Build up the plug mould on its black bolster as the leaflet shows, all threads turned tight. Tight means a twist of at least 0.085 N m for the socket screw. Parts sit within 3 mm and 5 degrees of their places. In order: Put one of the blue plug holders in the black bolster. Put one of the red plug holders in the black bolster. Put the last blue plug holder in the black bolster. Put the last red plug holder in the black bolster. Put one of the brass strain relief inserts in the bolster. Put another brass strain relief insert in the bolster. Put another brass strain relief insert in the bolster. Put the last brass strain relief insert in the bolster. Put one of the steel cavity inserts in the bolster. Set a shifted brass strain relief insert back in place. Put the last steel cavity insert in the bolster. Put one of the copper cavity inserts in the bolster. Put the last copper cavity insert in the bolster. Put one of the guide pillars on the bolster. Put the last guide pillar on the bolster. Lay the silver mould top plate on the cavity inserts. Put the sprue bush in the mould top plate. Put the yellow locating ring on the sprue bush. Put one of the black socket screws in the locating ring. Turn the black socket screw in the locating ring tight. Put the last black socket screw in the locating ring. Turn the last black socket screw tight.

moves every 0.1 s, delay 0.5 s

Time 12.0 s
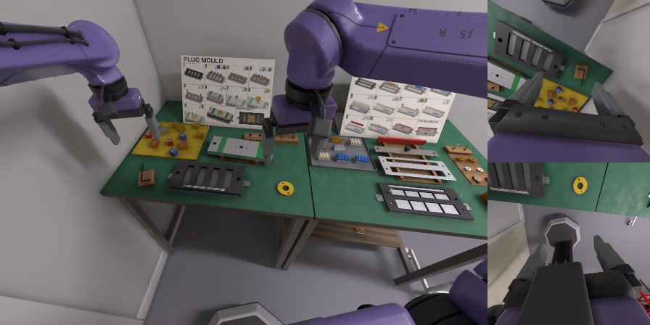C549 R529577320500600500599500515094e601526279 L433590350500600500401500485094e434518267

hold
R505505502500504500500 L508504497500503500500
R513512505500511500500e512513505 L519510494500508500500
R525523511500521500500e521521505 L537519488500516500500
R536533516500531500500e527527503 L554528483500523500500
R544540520500538500500 L566534479500528500500
R547543521500541500500 L572537477500531500500
R542539519500537500500 L572538476500532500500
R534532516500530500500 L571538476500532500500
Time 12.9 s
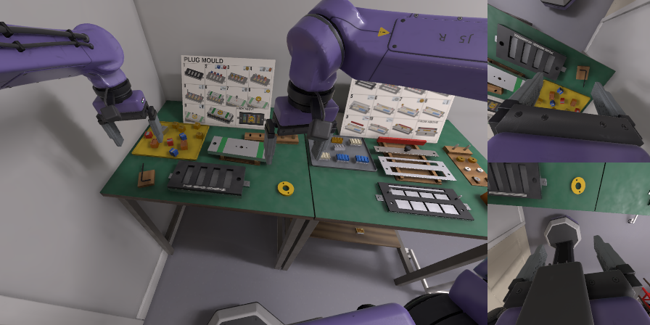C549 R532580322500600500600500506094e605529280 L438592348500600500400500491094e436517267

R522521511500520500500 L563534479500528499500
R512511506500511499500 L552528483500522499500
L535519488500515499500
L519510493
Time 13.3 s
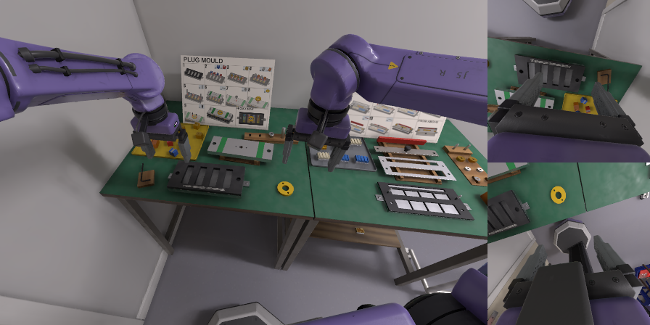C549 R546593328500600500593500464094e613538279 L459604341499600500403499524094e442516266

hold
R499500500501500500500
R500500500
hold
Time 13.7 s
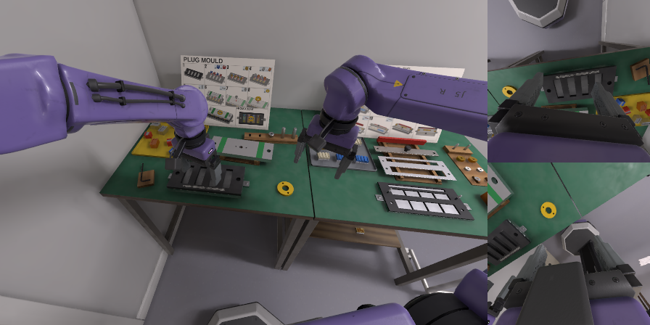C549 R551598331500600499585500448094e616541278 L477614335500600500413500549094e448518267

hold
B500500501
B501500510
B502500526
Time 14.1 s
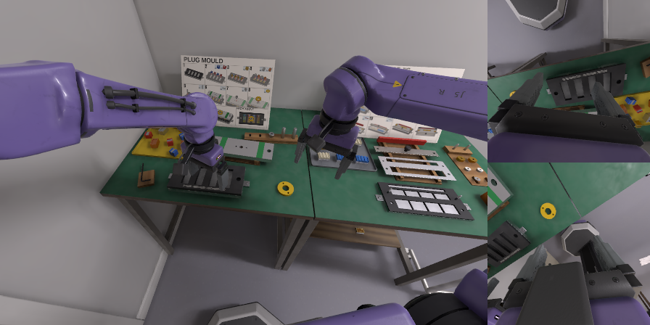C549 R551598331500600500585500448094e617541278 L479614334500600500414500552094e449518267

R498500500 L498500500 B504500545
B505500560
B507500569
R498500501 L498500500 B507500574
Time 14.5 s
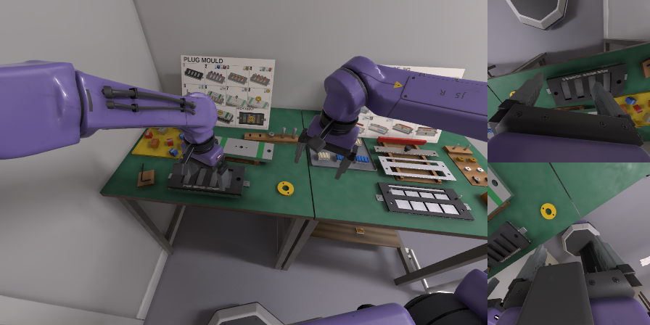C549 R551598331500600500585500448094e617541278 L479614334500600500414500552094e449518268

B507500573
R500500500 B506500567
B505500556
B503500541
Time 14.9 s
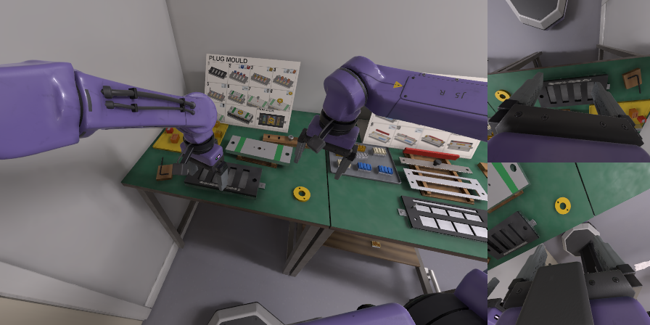C549 R551598331500600500585500448094e617541278 L478614334500600500414500552094e449518267

B502500522
R502500499 L502500500 B505500507
R503500499 L503500500 B515500502
B529500504
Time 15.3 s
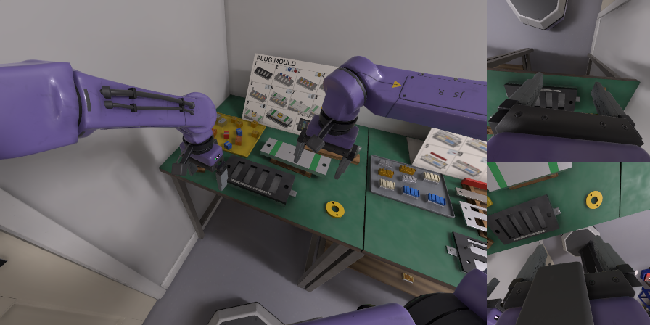C549 R551598331500600500585500448094e617541278 L478614334500600500414500552094e449518267

B544500508
R498502505 B556501511
B563501513
B566501512
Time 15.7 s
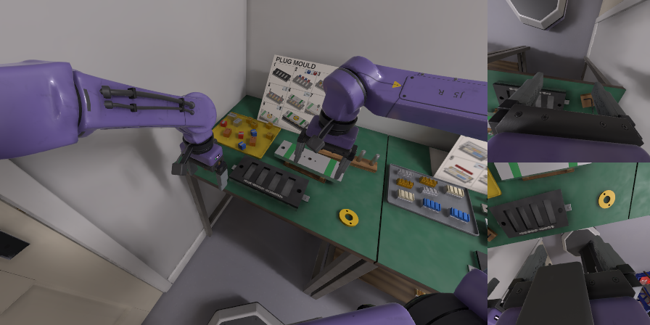C548 R551598331500600501585500448094e616541279 L479614335500600501414500552094e449518269

B564501510
B559501510
L500499499 B550501509
B537500506
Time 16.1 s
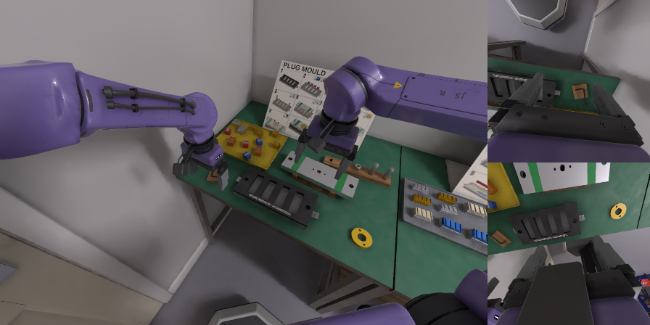C549 R551598330500600500585500448094e618541274 L479615334500600500414500552094e450518264

B522500503
B508500498
B501500491
B499500478
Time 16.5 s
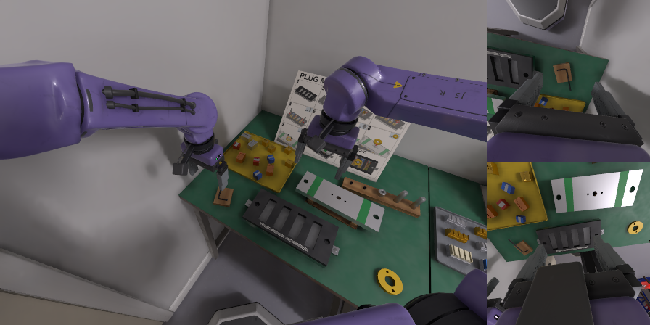C549 R551598330500600500585500448094e617541277 L479615334500600500414500552094e449518267

R501500499 B500500464
L501501502 B500500451
R502501501 B500500441
B500500432
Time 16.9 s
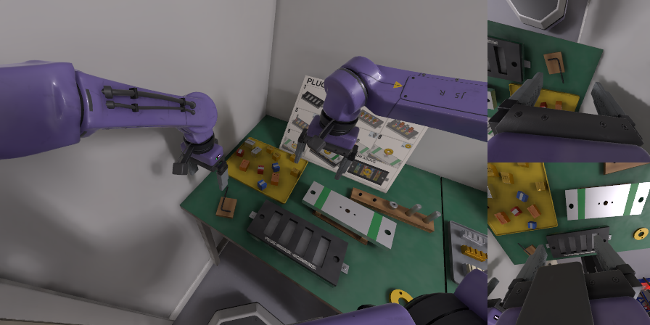C549 R551598331500600500585500448094e617541278 L479614334500600500414500552094e449518267

L502499498500501500500 B500500424
R501499499 B500500419
B500500416
B500500415
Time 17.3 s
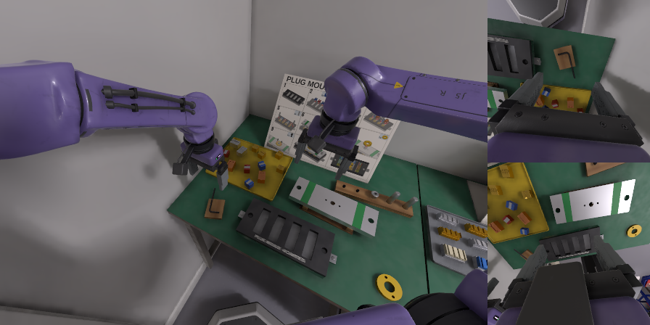C549 R552599330500600500585500448094e617541277 L479615334500600500414500552094e449518267

L500500500 B500500416
B500500420
B500500426
B500500433
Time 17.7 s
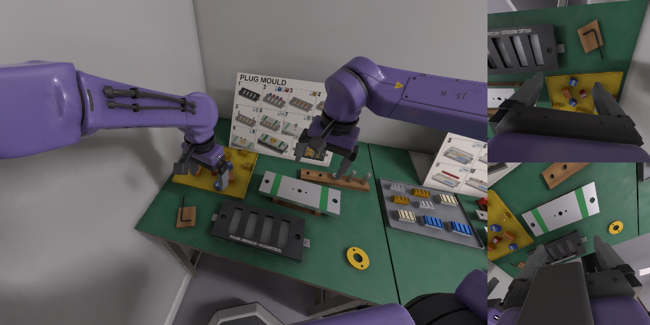C549 R552598330500600500585500448094e617541277 L479614334500600500415500552094e449518268

B500500442
R499500500 B500500453
B500500465
R498500500 L498500500 B500500478
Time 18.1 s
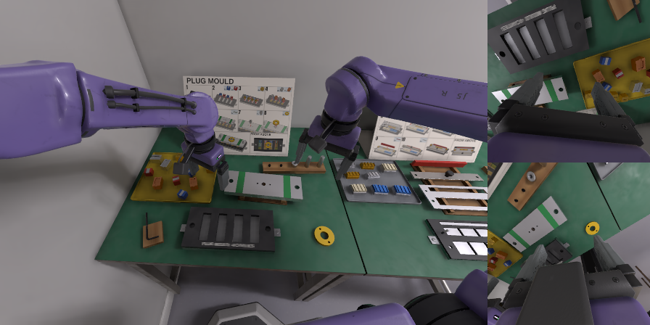C549 R552598330500600500585500448094e617542277 L479614334500600500415500552094e449518268

hold
R497500500 L497500500500499500500
hold
hold
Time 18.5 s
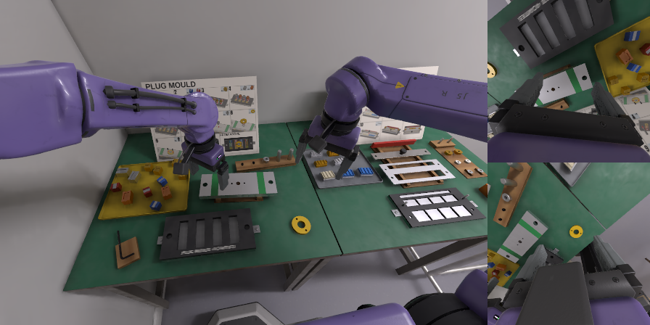C549 R552598330500600500585500448094e617542277 L479614334500600500415500552094e449518268

hold
hold
L489504498500498500460
L475509497500495500460
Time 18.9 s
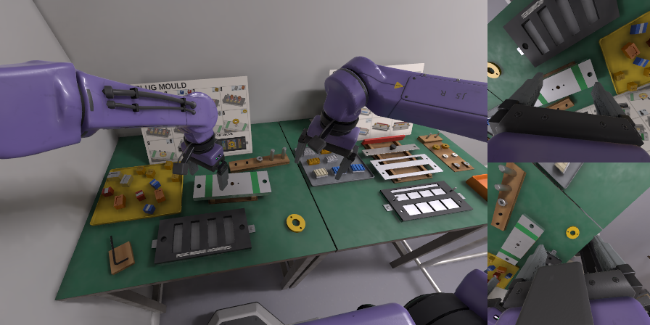C549 R551598330500600500585500448094e617541278 L479615334500600500414500552094e449518268

L456515495500491500460
L442520493500489500474
L433523491500487500500
L429525490500486500500
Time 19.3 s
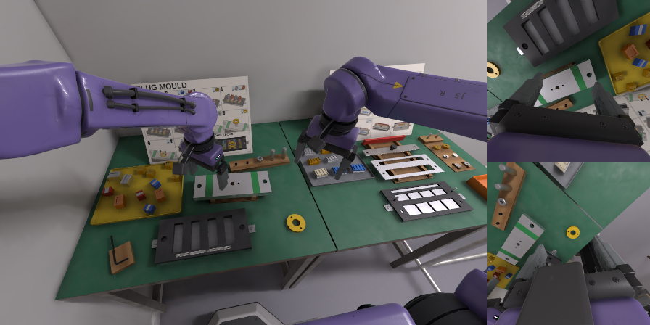C549 R551598330500600500585500448094e617541278 L478615334500600500414500551093e449518268

L428526490500485500500
L427527490500485500500
L430529491500486501500
L436530492500487501500
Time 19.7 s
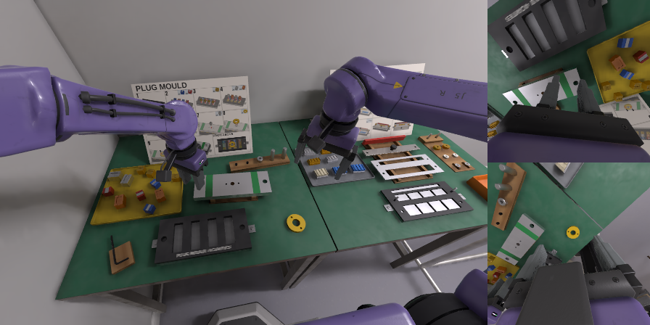C549 R551598330500600500585500448094e617541278 L462620333500600500409500542036e442517267

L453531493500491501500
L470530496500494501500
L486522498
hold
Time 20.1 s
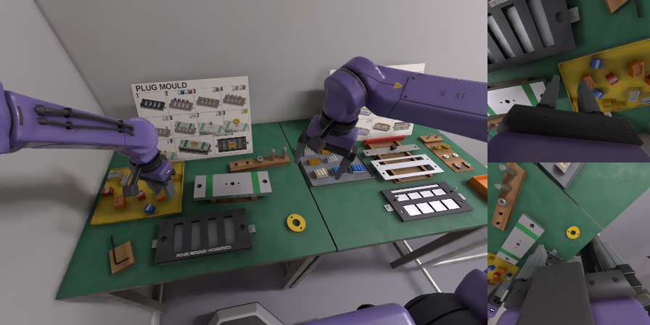C549 R551598330500600500585500448094e617541278 L439629330501600500404501526036e432518268

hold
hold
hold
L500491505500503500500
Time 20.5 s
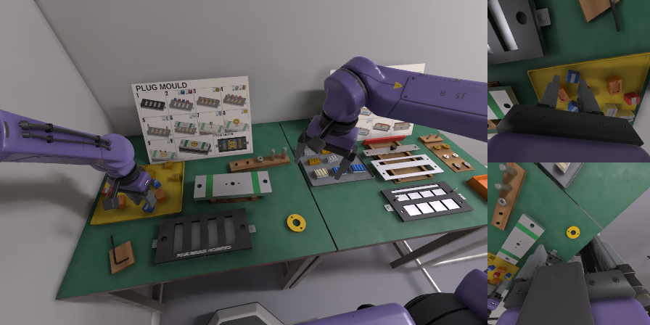C549 R551598330500600500585500448094e617541278 L427638329500600500402500518036e427522271

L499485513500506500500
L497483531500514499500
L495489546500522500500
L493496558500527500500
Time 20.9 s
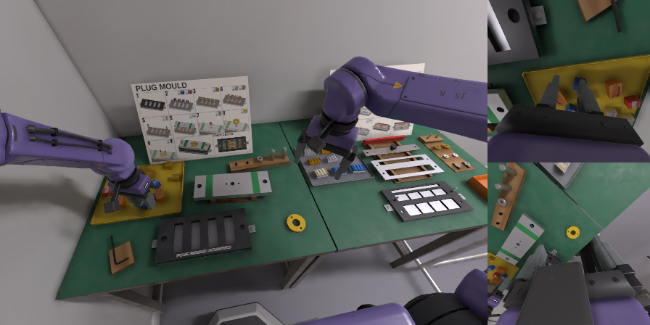C549 R551598331500600500585500448094e617541278 L427640329500600500402500518036e427523272

L493503560500528500500
L494510548500522500500
L496516531501515500500
L498514515
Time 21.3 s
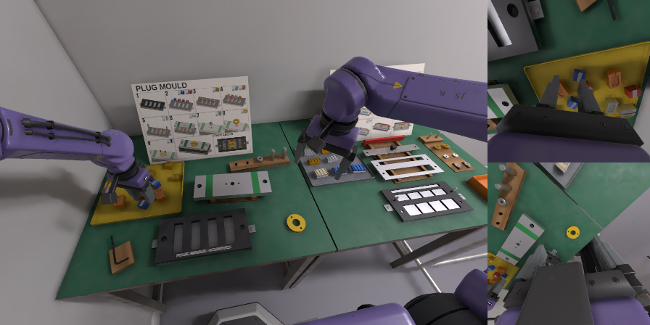C549 R551598331500600500585500448094e617541278 L426635336500600500404500530036e425525274

hold
hold
L500501500
hold
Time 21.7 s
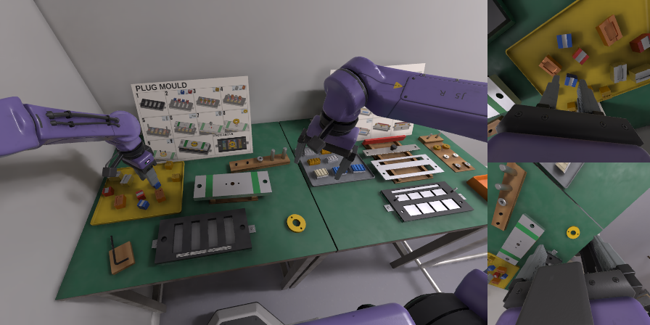C549 R551598330500600500585500448094e617541277 L424637352500600499416500554036e422536282

hold
L501506500500501500500
L501513500
L502519500500502500500
L501519500
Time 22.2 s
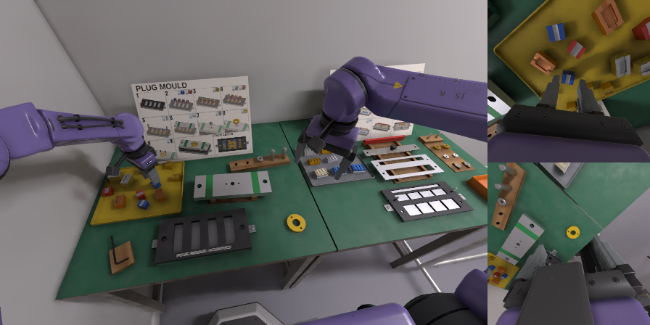C549 R551598330500600500585500448094e617541278 L424639354500600500417500556036e422538284

L501514500
hold
hold
hold
hold
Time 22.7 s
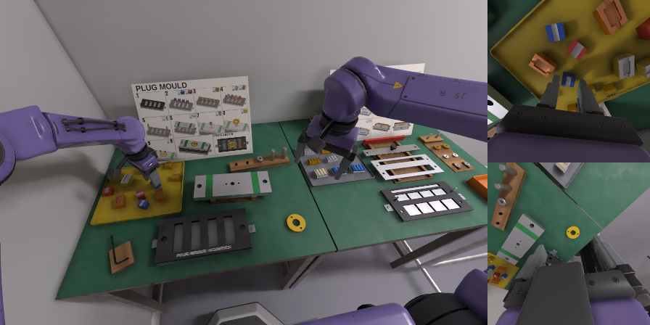C549 R551598330500600500585500448094e617541278 L424643354500600500418500557036e422541285

L500500499499500500464
hold
hold
L500500500
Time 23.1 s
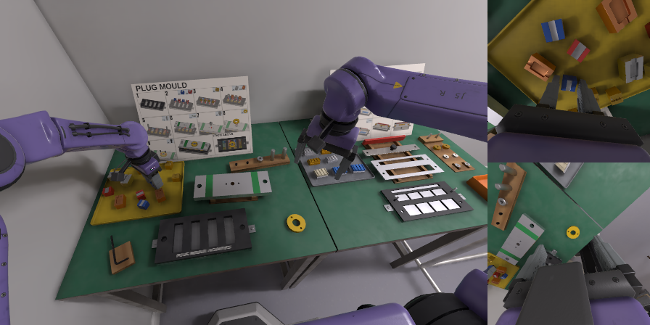C549 R551598330500600500585500448094e617541278 L425646354500600500418500557036e422542286

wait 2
L500493500
L500480500
L505468493501497500500
L514462481500491500500
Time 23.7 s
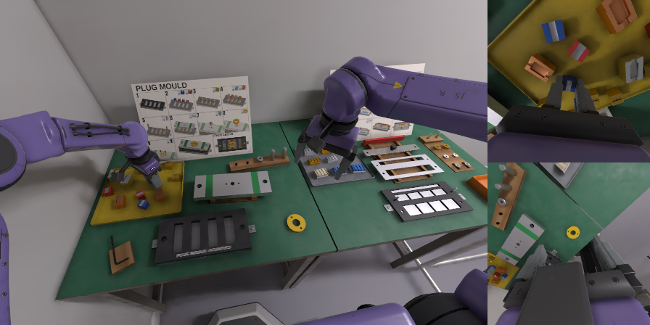C549 R551598330500600500585500448094e617541278 L425646354500600500418500557025e422542286

L526467464500482500500
L537478449500474500500
L544489439499468500500
L548497433499465499500
L549499432499464499500
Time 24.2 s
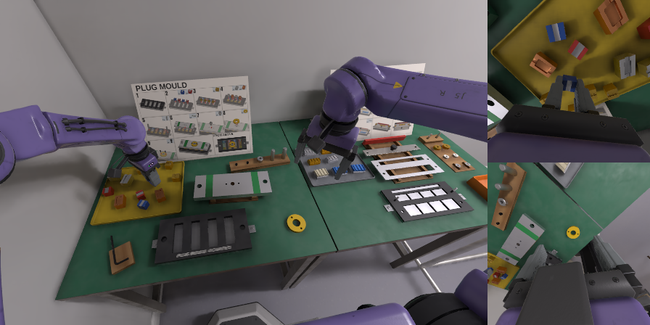C549 R551598330500600500585500448094e617541277 L426639352500600500417500555025e423536282

L548500432499465499500
L541504440499469500500
L531511453499477500500
L520514470499485500500
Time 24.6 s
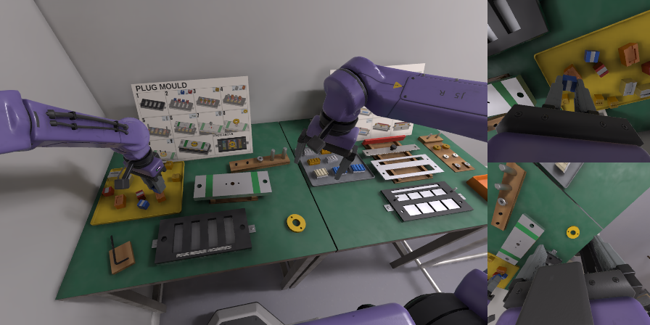C549 R551598330500600500585500448094e617541278 L438633335500600501404500527025e433522272

L510511485
hold
hold
L500500499
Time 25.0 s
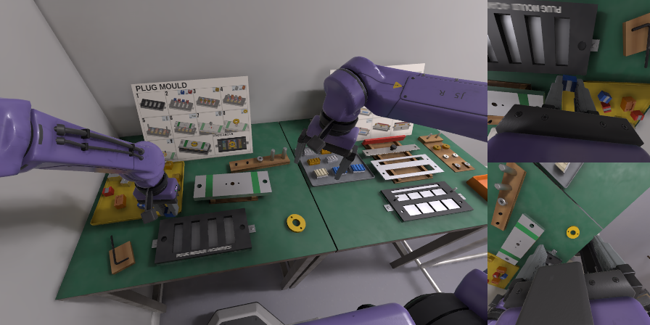C549 R551598331500600500585500448094e616541278 L452634315500600500400500493025e446514262

hold
hold
L500502500
L501503500500499500500
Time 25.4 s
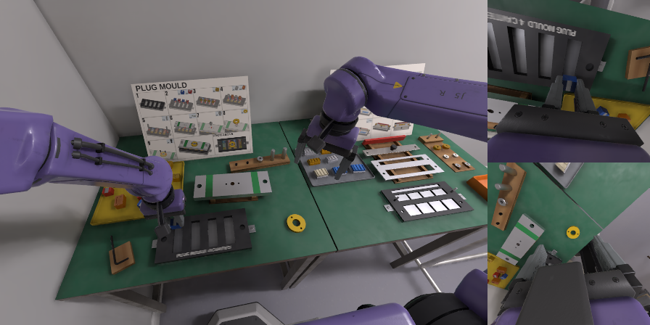C549 R551598330500600500585500448094e617541278 L455637311500600500401500486025e448514262

L501505500
L501506500
L501507500
L500507500
